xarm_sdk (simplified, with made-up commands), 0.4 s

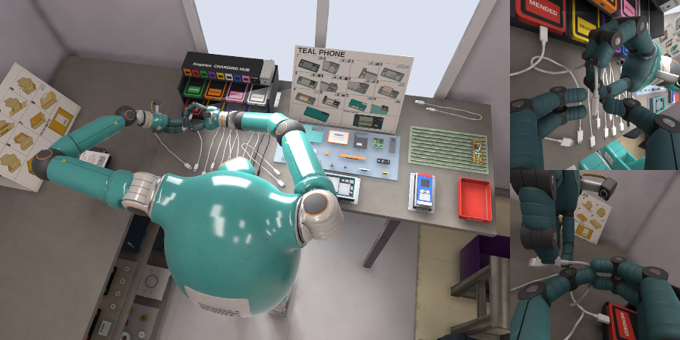R 442 329 129, -1 100 -4, 89 3 46, 0, tips 0 -7 130, 12 3 131, -12 3 131. L 396 315 123, 38 -61 -69, -7 -77 64, 17, tips 0 18 129, 12 -16 130, -12 -17 131. Base. Camera -354 -241 1348, 44 18 -88, 21 -97 -9
right.set_servo_cartesian([441.6, 328.7, 129.2, 94.4, -62.3, 176.7])
right.set_gripper_position(0)
right.move_thumb(0.0, -7.2, 130.1)
right.move_index(11.5, 3.4, 130.9)
right.move_middle(-11.5, 3.3, 130.9)
left.set_servo_cartesian([395.9, 315.3, 122.7, 137.4, -19.4, 11.8])
left.set_gripper_position(115)
left.move_thumb(0.0, 17.6, 129.5)
left.move_index(11.5, -16.5, 130.3)
left.move_middle(-11.5, -16.6, 130.8)
base.move(0.0, 0.0, 0.0)

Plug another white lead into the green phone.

right.set_servo_cartesian([441.3, 328.8, 129.0, 94.5, -62.3, 176.6])
right.move_thumb(0.0, -1.3, 126.4)
right.move_index(11.5, -1.1, 128.5)
right.move_middle(-11.5, -1.8, 128.2)
left.set_servo_cartesian([395.8, 315.2, 122.8, 137.4, -19.4, 11.8])
left.set_gripper_position(49)
left.move_thumb(0.0, 12.6, 129.5)
left.move_index(11.5, -11.5, 130.3)
left.move_middle(-11.5, -11.5, 130.8)
